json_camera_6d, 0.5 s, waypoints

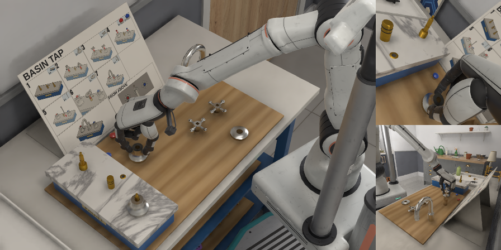R -144 67 1684, 0 67 75, -98 -13 11, 12, tips 22 42 177, 22 90 178, 9 62 106, -14 58 94, -30 56 84. Camera 1352, 1 -66 -75
{"arm": {"position": [-0.144, 0.067, 1.684], "rotation": [-0.173, 0.735, -0.656, -0.985, -0.131, 0.113], "gripper": 0.012, "thumb": [0.022, 0.042, 0.177], "index": [0.022, 0.090, 0.178], "middle": [0.009, 0.062, 0.106], "ring": [-0.014, 0.058, 0.094], "little": [-0.030, 0.056, 0.084]}}

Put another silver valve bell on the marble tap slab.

{"arm": {"position": [-0.144, 0.067, 1.684], "rotation": [-0.182, 0.727, -0.662, -0.983, -0.134, 0.124], "gripper": 0.000, "thumb": [0.023, 0.055, 0.173], "index": [0.024, 0.075, 0.174], "middle": [0.009, 0.062, 0.097], "ring": [-0.014, 0.057, 0.087], "little": [-0.029, 0.057, 0.078]}}
